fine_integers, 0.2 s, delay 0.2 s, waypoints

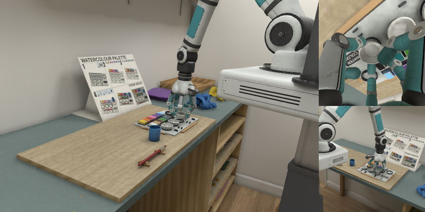R 479 -79 62, 0 1 -100, 98 21 0, 43, tips 0 -30 148, 26 -8 108, 17 24 146, -18 23 147, -26 -8 109. Base. Camera -186 875 406, 62 -74 -27, -75 -65 9
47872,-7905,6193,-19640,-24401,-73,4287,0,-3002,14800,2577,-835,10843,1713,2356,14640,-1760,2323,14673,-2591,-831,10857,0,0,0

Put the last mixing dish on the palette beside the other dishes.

48025,-8092,5832,-19706,-24431,-13,2919,0,-1902,14385,2537,-792,10849,1083,1502,14202,-1156,1592,14315,-2600,-832,10849,2,-41,-2
